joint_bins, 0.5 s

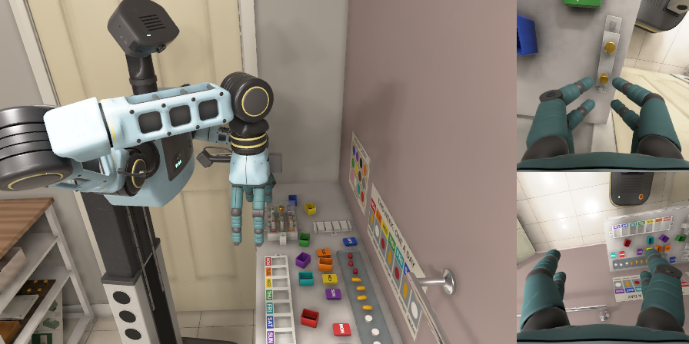R joints -3 122 23 118 -53 91 126, 364 -304 456, 0 0 -100, 0 100 0, 112, tips 19 -66 131, 19 66 131, -19 66 131, -19 -66 131. L joints -42 44 25 107 51 -78 12, 255 485 43, 0 -1 -100, -95 -30 0, 24, tips 18 20 131, 19 -20 131, -19 -20 131, -19 20 131. Torso joints 864. Base. Camera 471 -840 831, -15 87 -46, 99 14 -5

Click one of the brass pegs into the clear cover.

128 128 128 128 128 128 128 255 128 128 128 128 128 128 128 128 128 128 128 128 133 126 119 119 124 136 126 22 128 121 128 128 135 128 128 134 128 128 122 128 128 128 128 128
